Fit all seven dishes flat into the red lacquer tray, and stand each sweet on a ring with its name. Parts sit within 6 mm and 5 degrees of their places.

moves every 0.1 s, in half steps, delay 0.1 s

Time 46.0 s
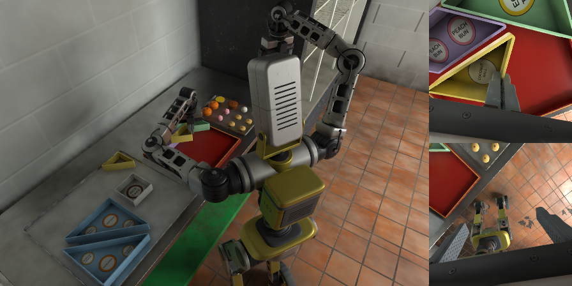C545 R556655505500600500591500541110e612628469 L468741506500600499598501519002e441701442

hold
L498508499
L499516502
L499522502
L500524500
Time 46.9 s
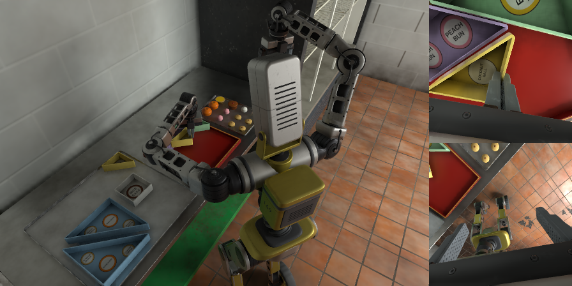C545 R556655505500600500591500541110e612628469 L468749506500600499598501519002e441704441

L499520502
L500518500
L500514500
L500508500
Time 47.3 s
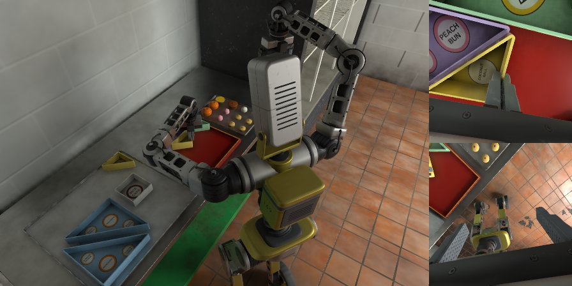C545 R556655505500600500591500541110e612628469 L468753507500600499598501519002e441706441

hold
hold
L500502500500498500519
hold
L498500499500500500500
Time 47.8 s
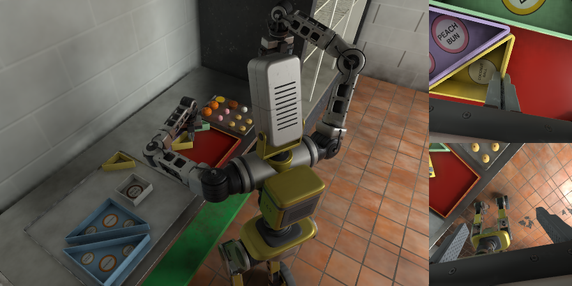C545 R556655505500600500591500541110e612628469 L468753507500600500598500519014e441706441

hold
hold
L502494501
L500486500
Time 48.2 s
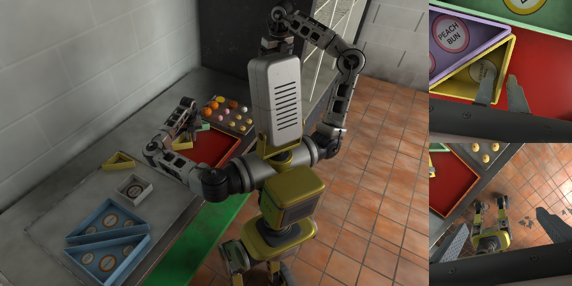C545 R556655505500600500591500541110e612628469 L467753507500600500598500519021e441706440

L500470500
L498456496500498500500
L492454484500494500500
L482462470500488500500
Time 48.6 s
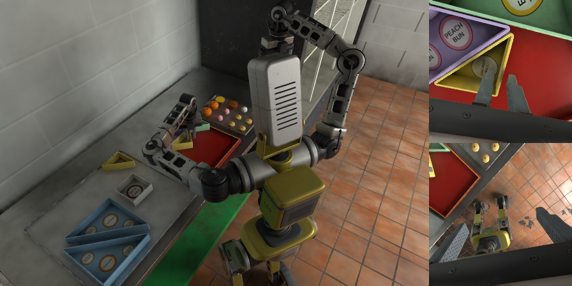C545 R556655505500600500591500541110e612628469 L467748506500600500598501519021e440704441

L468478445500480500500
L456490424500474500500
L447498408498468499500
L445500402498464499500
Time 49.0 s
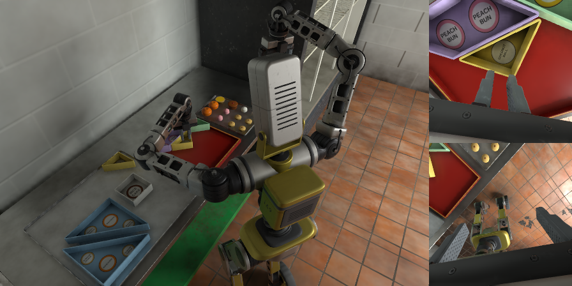C545 R556655505500600500591500541110e612628469 L461742496499600500595500533021e433702431

L443502401500464500500
L443502401500464500500
L441500399498464499500
L441500399498464499500
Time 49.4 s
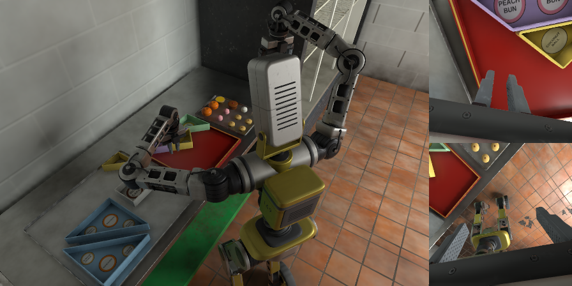C545 R556655505500600500591500541110e612628469 L449742475499600501583500556021e425702408

L442500402498464499500
L443500401498464499500
L443500401499464502500
L443500401499464502500
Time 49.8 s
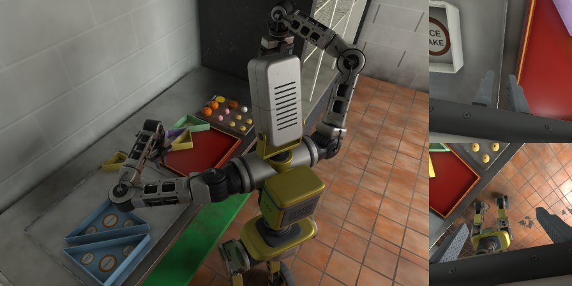C545 R556655505500600500591500541110e612628469 L435742451500600500562500578021e424697377

L444500403498464499500
L442500402498464499500
L442500402500464500500
L443500401500464500500e550472420
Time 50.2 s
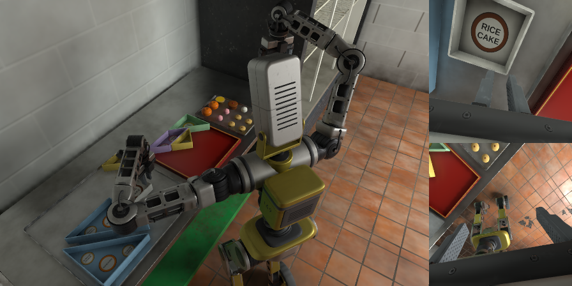C545 R556655505500600500591500541110e612628469 L423742430500600500539500592021e433690356

L443500401500464500500e551478428
L442500402500464500500e550484437
L443502401499464502500
L442506402499464502500
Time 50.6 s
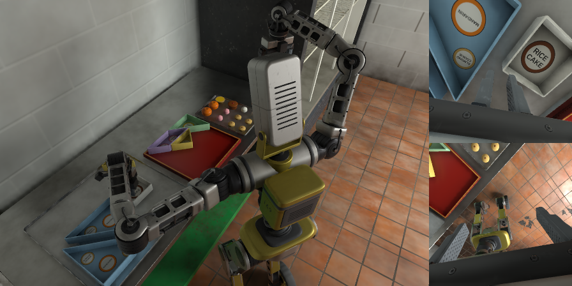C545 R556655505500600500591500541110e612628469 L411742409500600500513500599021e444686342

L444512403498466499500
L447516408500468500500
L457516425499474502500
L468514445499480502500
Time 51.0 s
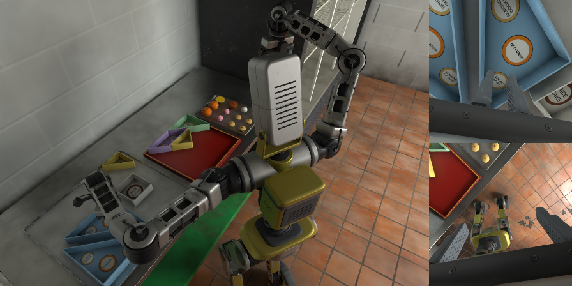C545 R556655505500600500591500541110e612628469 L401744391500600500491500600021e449684338

L482510470500488500500
L492506487500494500500
L498502496
hold
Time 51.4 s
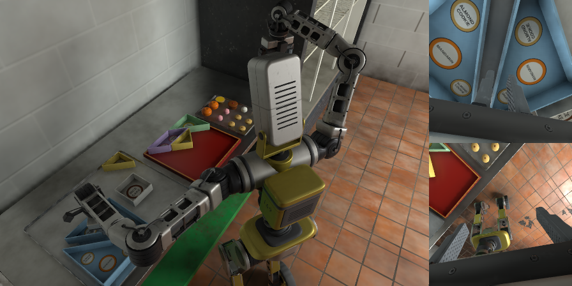C545 R556655505500600500591500541110e612628469 L396747383500600501481500598021e451683336

hold
L500512500e496510502
L498522499
L497528500
L499526502
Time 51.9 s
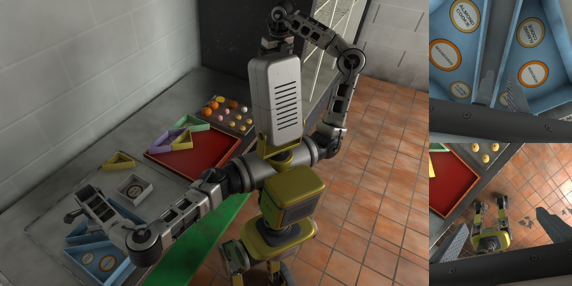C545 R556655505500600500591500541110e612628469 L396750382500600500481500598021e450684337

L502522501
L502516501
L500508500
hold
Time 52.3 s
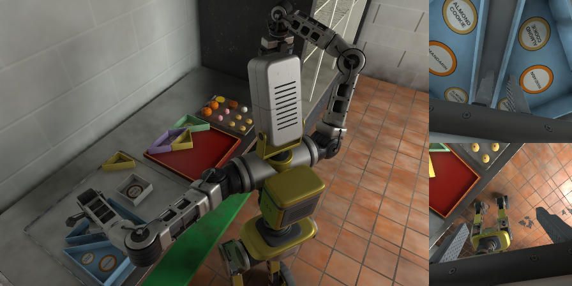C545 R556655505500600500591500541110e612628469 L396754383500600500481500598021e450685337

L500500500
L500500500500500500478
hold
hold
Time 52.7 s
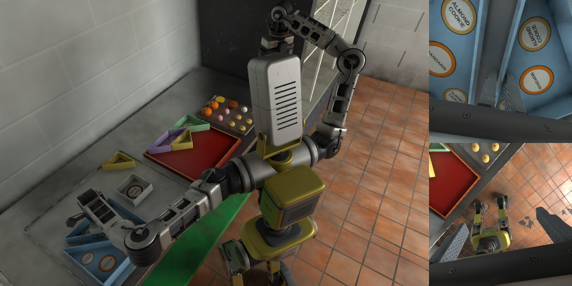C545 R556655505500600500591500541110e612628469 L396754383500600500481500598003e450685337

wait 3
L500496500
L500486500
L500464500
L502444501
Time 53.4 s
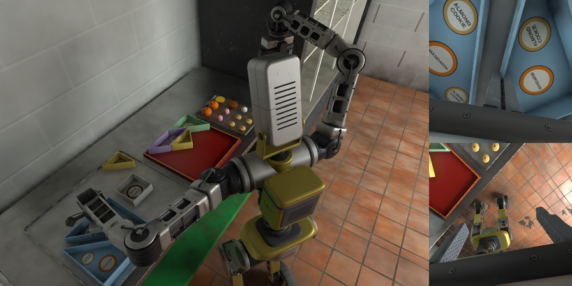C545 R556655505500600500591500541110e612628469 L396751383500600500481500598003e450684337

L504432505
L506432509500502500500e500500500
L516450526500508500500
L528470547502514501500
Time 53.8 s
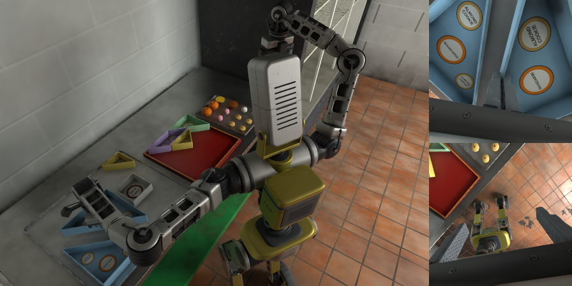C545 R556655505500600500591500541110e612628469 L397739384500600499482501598003e451683336

L543486567500518500500
L554494583500522500500
L560498592501524498500
L560498592503526500500
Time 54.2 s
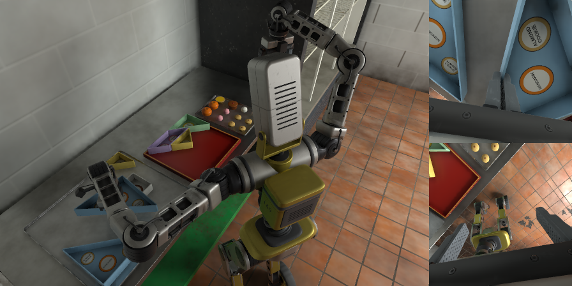C545 R556655505500600500591500541110e612628469 L408736402500600499499501600003e446683341

L560498592503526500500e459520540
L560498592501526498500e454526548
L560498592501526498500e451526558
L560500592503526500500
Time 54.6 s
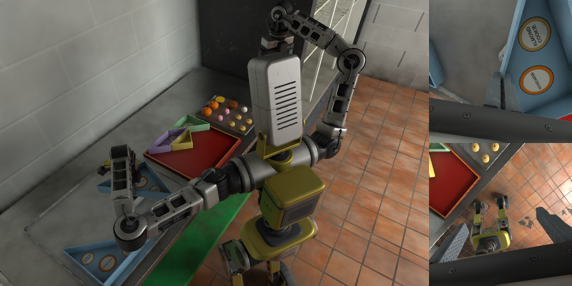C545 R556655505500600500591500541110e612628469 L421736421500600499518501598003e436688351

L560500592503524500500
L560500592501524498500
L562502593500526500500
L560504595500526500500
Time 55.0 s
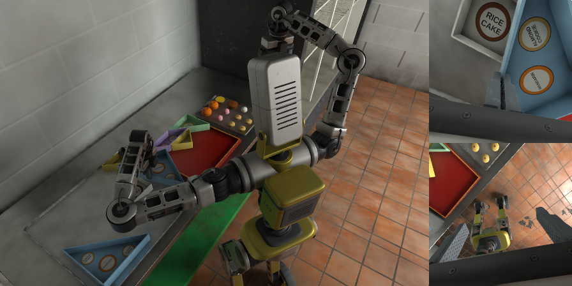C545 R556655505500600500591500541110e612628469 L434737441500600499536501593003e426695371

L560508592503526500500
L558510588503524500500
L550512575503520500500
L539510559501516498500
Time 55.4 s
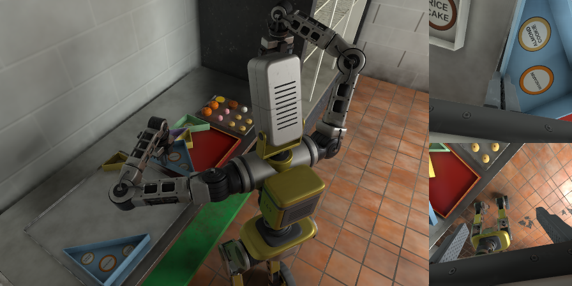C545 R556655505500600500591500541110e612628469 L444739457499600499550501586003e423700388

L523506536501510498500
L512502518
L504500508503502500500
hold
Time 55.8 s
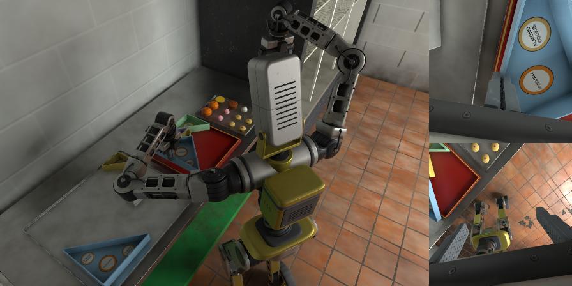C545 R556655505500600500591500541110e612628469 L449740464500600500555500583003e423703399

hold
hold
L501506498
L500514500
L498520499
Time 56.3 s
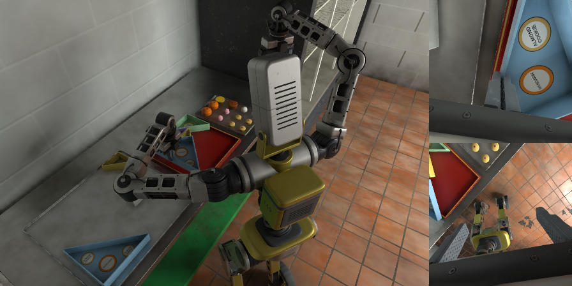C545 R556655505500600500591500541110e612628469 L449742464500600500556500583003e423704399

L499522502
L500524503
L500524503
L500524503
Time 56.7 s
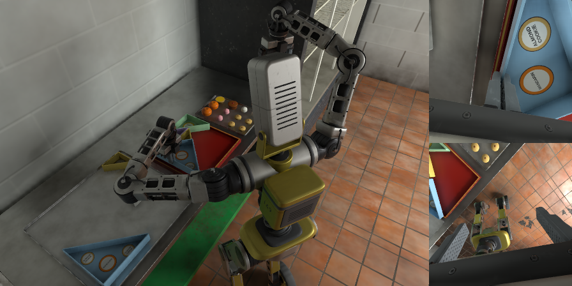C545 R556655505500600500591500541110e612628469 L449747465500600500556500583003e424705398

L499524502
L497520500
L496516499501500498500
L497510500
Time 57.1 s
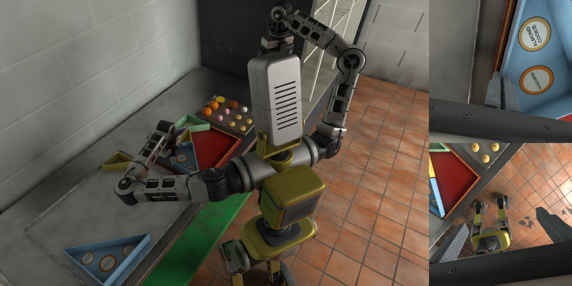C545 R556655505500600500591500541110e612628469 L448752465500600500556500583003e424707398

L500506500
hold
hold
L500502500500500500519
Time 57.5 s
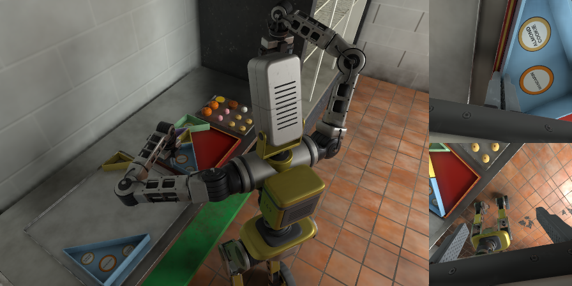C545 R556655505500600500591500541110e612628469 L448753465500600500556500583003e424707397

hold
hold
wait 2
L500494500
L500486500
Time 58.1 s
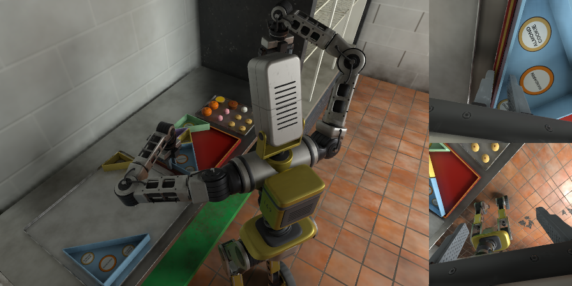C545 R556655505500600500591500541110e612628469 L448753465500600500556500583022e424707397

L500470500
L497458498e498480503
L484456488
L466462476
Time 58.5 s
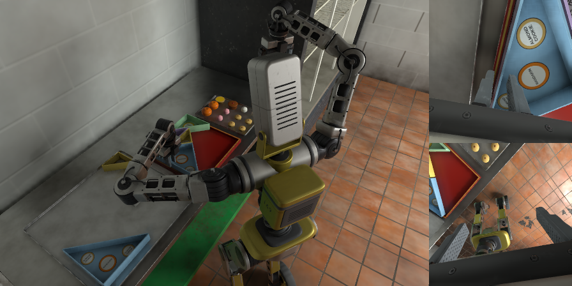C545 R556655505500600500591500541110e612628469 L447746465500600500556500583022e423704397

L440480460
L421496449
L412510440
L412516440
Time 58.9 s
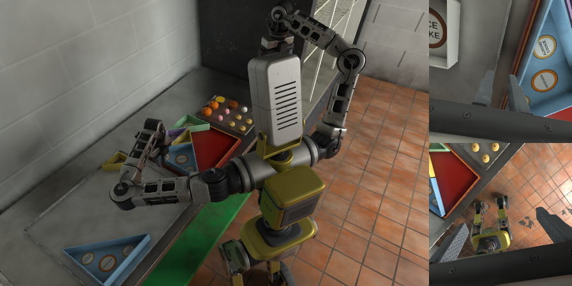C545 R556655505500600500591500541110e612628469 L434743456500600500556499583022e424700383

L422516447499500502500
L440514460
L465510477
L484508488
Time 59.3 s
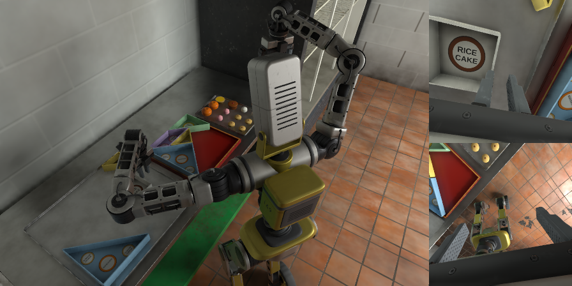C545 R556655505500600500591500541110e612628469 L419746445500600500556500583022e425697374

hold
hold
hold
L500510500
L500522500
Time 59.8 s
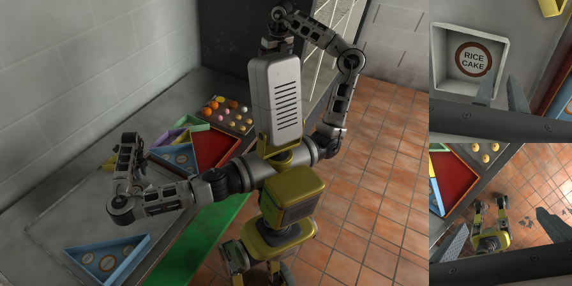C545 R556655505500600500591500541110e612628469 L418747445500600500556500583022e425697373

L500528500
L500528500
L500522500
L500516500
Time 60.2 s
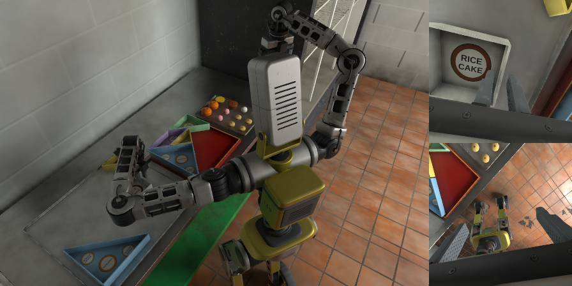C545 R556655505500600500591500541110e612628469 L418752445500600500556500583022e426698373

L500508500
hold
hold
L500500500500500500478
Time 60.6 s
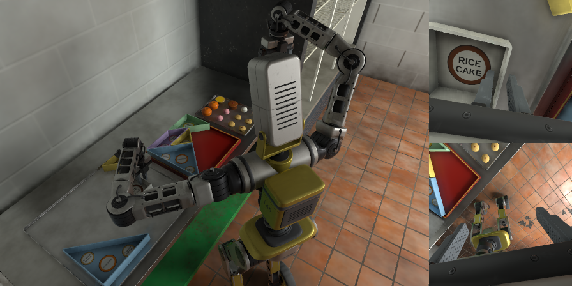C545 R556655505500600500591500541110e612628469 L418754445500600500556500583022e426698373

hold
hold
hold
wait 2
L500494500
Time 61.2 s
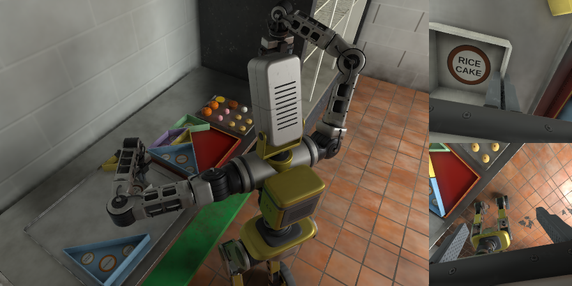C545 R556655505500600500591500541110e612628469 L418754445500600500556500583003e426698373

L500484500
L499462502
L502442501
L507430505500502500500
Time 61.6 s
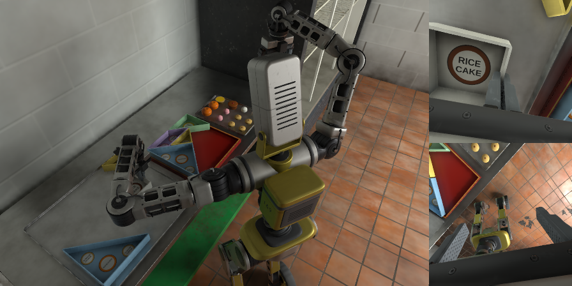C545 R556655505500600500591500541110e612628469 L418749445500600500556500583003e426697373

L512434511500504500500
L529454528500510500500
L549476545498514499500
L568490563498520499500e488512572
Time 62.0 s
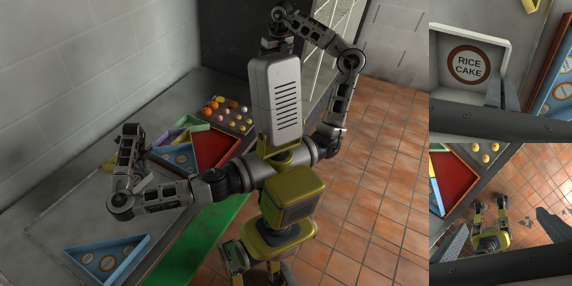C545 R556655505500600500591500541110e612628469 L422737449500600500560500580003e425697377

L578496573500524500500e491512585
L585498578500524503500e497518594
L585500578500524500500e504518598
L586502579500524500500e509506597
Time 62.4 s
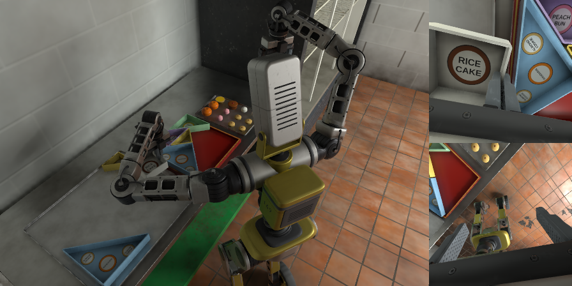C545 R556655505500600500591500541110e612628469 L441737466500600500574500567003e423702400

L585500578500524500500e517494600
L585498578500524500500e522480597
L585498578500524500500e531482598
L585500578502526501500e539482597
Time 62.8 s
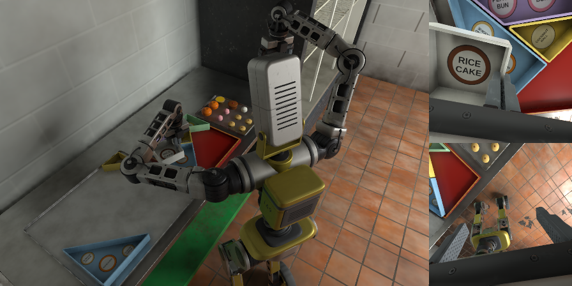C545 R556655505500600500591500541110e612628469 L457737481500600499584500555003e426700416

L585500578502526501500e544478590
L585502578500524500500e552480589
L585504578500524500500
L585508578503524500500
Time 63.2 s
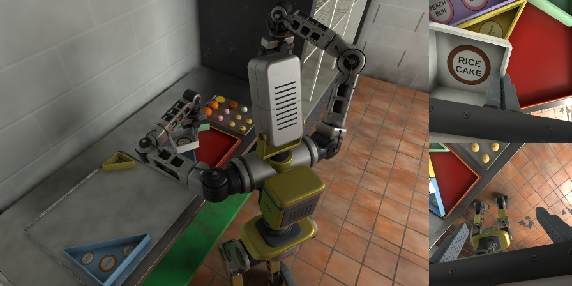C545 R556655505500600500591500541110e612628469 L478737500500600499593501536003e440696441

L582512575503524500500
L571514565500522500500
L558512553500516500500
L536506536502510501500
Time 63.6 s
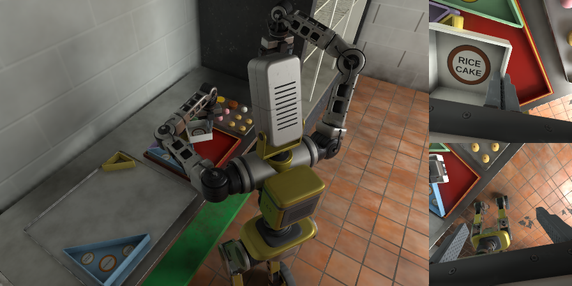C545 R556655505500600500591500541110e612628469 L493740514500600499598500521003e454696454

L517502517
L505500506500502500500
hold
L500500500500500500500
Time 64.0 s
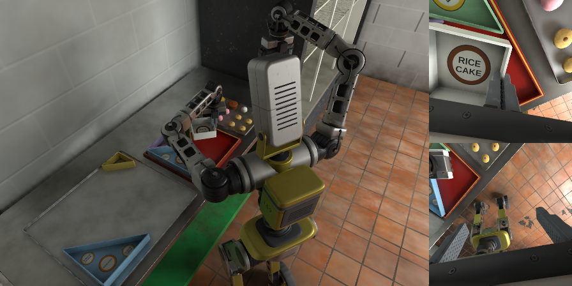C545 R556655505500600500591500541110e612628469 L496741516500600500598500519003e457695456

hold
L498500499
L498508499
L498516499
L498522499
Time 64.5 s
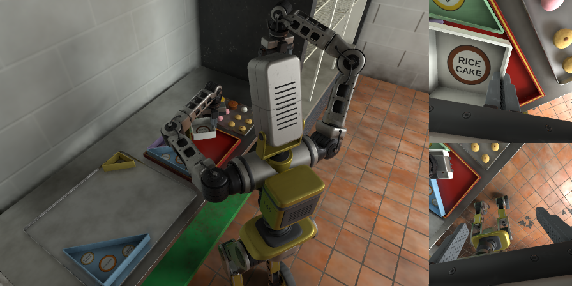C545 R556655505500600500591500541110e612628469 L495741516500600500598500519003e457696456

L498522499
L497524500
L497526500
L497526500
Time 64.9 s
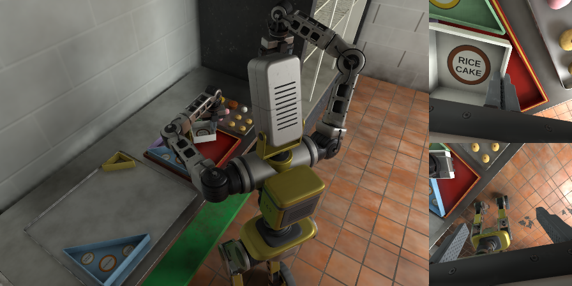C545 R556655505500600500591500541110e612628469 L495746516500600500598500519003e456698456

L499524502
L499520502
L497518500
L497512500
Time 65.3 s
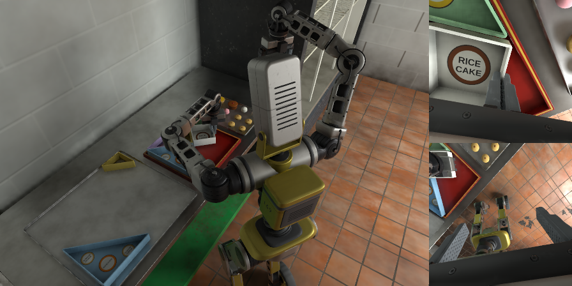C545 R556655505500600500591500541110e612628469 L495752516500600500598500519003e456701455

L500508500
L500502500
hold
hold
